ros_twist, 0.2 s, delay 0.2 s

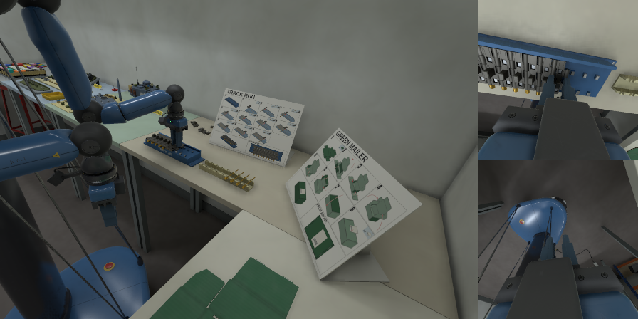R 183 -219 88, 0 0 -100, 0 -100 0, 18. L 454 220 63, -1 0 -100, 50 -87 0, 18. Base. Camera 248 -754 547, 42 76 -49, 90 -44 9

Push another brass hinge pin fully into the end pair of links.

right_twist: {linear: {x: 0.000, y: 0.000, z: 0.000}, angular: {x: 0.00, y: 0.00, z: 0.00}}
right_gripper: {position: 0.018}
left_twist: {linear: {x: 0.028, y: -0.076, z: 0.056}, angular: {x: 0.12, y: -0.10, z: -0.85}}
left_gripper: {position: 0.018}
cmd_vel: {linear: {x: 0.000, y: 0.000}, angular: {z: 0.00}}
